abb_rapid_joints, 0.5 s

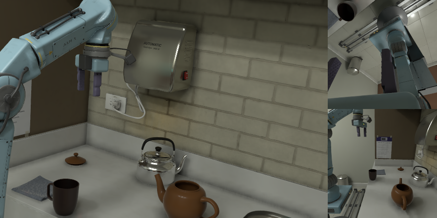R joints 16 -1 9 65 -67 154 126, 368 -44 1304, 1 -3 -100, -33 -94 2, 72. Torso joints 401. Base. Camera -471 -738 1524, 84 49 -23, 52 -85 10
MoveAbsJ [16.5,-0.7,9.0,64.7,-66.7,154.1,126.1], vmax, fine, tool0;
g_MoveTo 72.0;
Set_torso [401.3];
Set_base [0.0,0.0,0.0];

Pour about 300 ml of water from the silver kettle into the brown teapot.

MoveAbsJ [14.3,0.9,10.8,64.2,-70.5,152.6,116.0], vmax, fine, tool0;
Set_base [0.0,-0.2,0.0];
